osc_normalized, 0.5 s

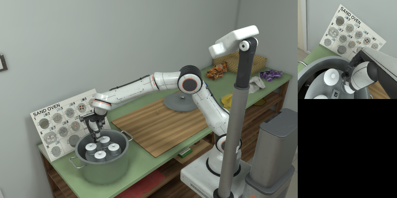R 590 417 176, -11 1 -99, 99 -7 -11, 4, tips 18 52 176, 23 89 178, 9 64 89, -14 61 79, -31 59 72. Base. Camera -504 925 1110, 67 -54 -51, -64 -77 -2

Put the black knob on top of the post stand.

[-0.001, 0.001, 0.180, 0.000, 0.000, 0.000, 1.00, -0.009, 0.000, 0.000, 0.000, 0.000, 0.000, 0.000, 0.000, 0.000, 0.000, 0.000, 0.000, 0.000, 0.000, 0.000, 0.000, 0.000, 0.000]
